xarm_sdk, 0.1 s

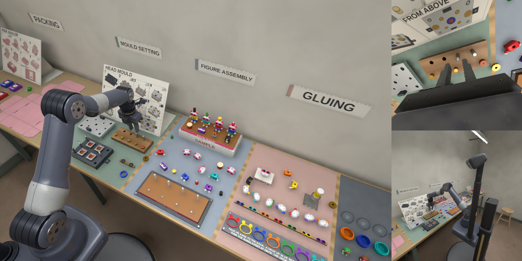R 615 98 889, 0 0 -100, -3 -100 0, 30. Base. Camera 48 -525 1736, 61 29 -74, 43 -90 0
arm.set_servo_cartesian([615.3, 98.2, 888.9, -179.9, 0.1, -1.8])
arm.set_gripper_position(228)
base.move(0.0, 0.0, 0.0)

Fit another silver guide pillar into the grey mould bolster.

arm.set_servo_cartesian([618.0, 95.1, 877.8, -180.1, -0.2, -1.9])
